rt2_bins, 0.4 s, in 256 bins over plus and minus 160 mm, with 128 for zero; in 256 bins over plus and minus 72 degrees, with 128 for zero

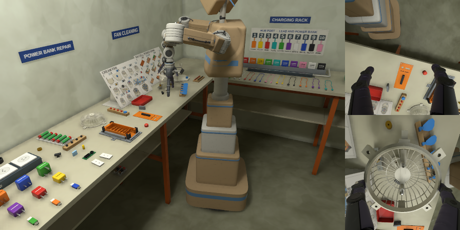R 427 -183 1004, 1 1 -100, -96 28 0, 126, tips 0 -84 140, 0 84 140. L 314 279 1049, 1 0 -100, 0 100 0, 126, tips 0 75 146, 0 -74 147. Base. Camera 28 1648 1587, 18 -87 -46, -98 -18 -4

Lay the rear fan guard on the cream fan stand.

0 124 52 161 129 128 130 0 128 128 128 128 128 128 128 127 128 128 128 128 0 128 128 128 128 128 128 128 128 128
